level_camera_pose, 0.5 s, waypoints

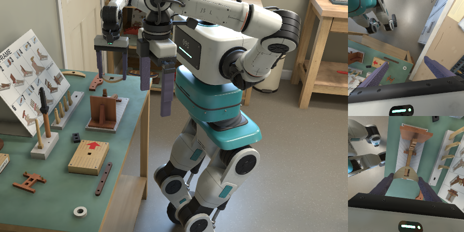R -214 717 1430, 0 100 1, -100 0 6, 87. L -22 484 852, 0 100 0, 42 0 -91, 128. Base. Camera 864, 3 53 85, 100 -6 0
R446679608500600501400500506087 L494621463500600500542500409128 B500500500

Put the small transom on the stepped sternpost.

R443675584500600500401500511077
